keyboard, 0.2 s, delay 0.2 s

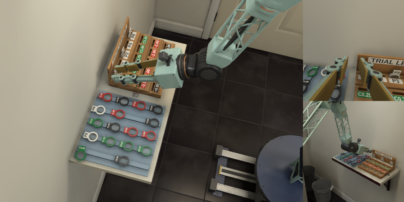R -54 1032 687, -88 45 16, 21 8 97, 34. Base. Camera 1146, 5 87 49, 100 -6 0

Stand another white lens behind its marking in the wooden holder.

> a16 f7 s21 k2 q1 l7
